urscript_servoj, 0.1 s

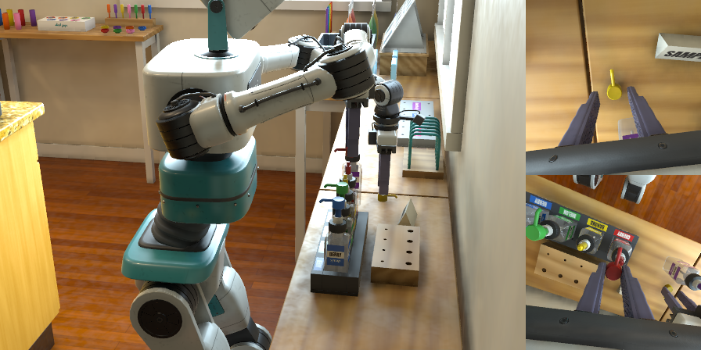R joints 109 -4 -91 87 -71 89 83, 354 100 230, 0 -1 -100, -15 99 -1, 25. L joints 80 63 -93 103 83 -79 -138, 441 329 40, 0 0 -100, 2 -100 0, 46. Torso joints 361. Base. Camera 350 -1473 815, -12 92 -38, 99 12 -2
servoj([1.9091, -0.0697, -1.5819, 1.5239, -1.2333, 1.5577, 1.4407]) # right
rq_move(206) # right
servoj([1.3995, 1.0967, -1.6287, 1.8008, 1.4456, -1.3841, -2.4013]) # left
rq_move(164) # left
set_torso([0.361])
set_base([0.000, 0.000, 0.0000])

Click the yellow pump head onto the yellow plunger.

servoj([1.9211, -0.1051, -1.5800, 1.4933, -1.2137, 1.5536, 1.5502]) # right
rq_move(223) # right
servoj([1.4006, 1.0955, -1.6290, 1.8029, 1.4428, -1.3862, -2.3970]) # left
set_base([0.000, 0.000, -0.0001])
